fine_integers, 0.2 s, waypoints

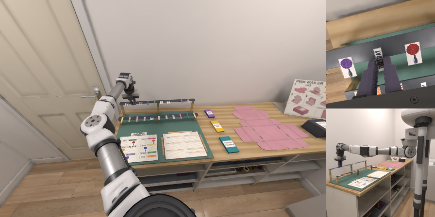R 940 173 996, 21 -1 -98, 2 -100 1, 12. Base. Camera 256 -6 1483, 78 -5 -63, -7 -100 0
93951,17329,99593,31147,295,3279,1175,0,0,0

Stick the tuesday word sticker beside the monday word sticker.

93538,17161,100594,31130,23,3276,1055,-6,-22,0
